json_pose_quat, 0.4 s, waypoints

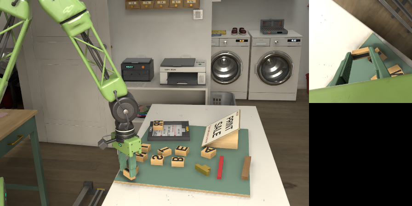R 590 -100 46, 0 0 -100, -27 96 0, 45. Base. Camera 284 -1084 651, 37 87 -33, 92 -40 -3
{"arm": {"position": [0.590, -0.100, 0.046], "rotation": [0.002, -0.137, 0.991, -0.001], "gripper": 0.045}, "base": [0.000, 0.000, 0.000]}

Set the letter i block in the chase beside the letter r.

{"arm": {"position": [0.625, -0.054, 0.072], "rotation": [0.000, -0.195, 0.981, -0.003], "gripper": 0.040}}
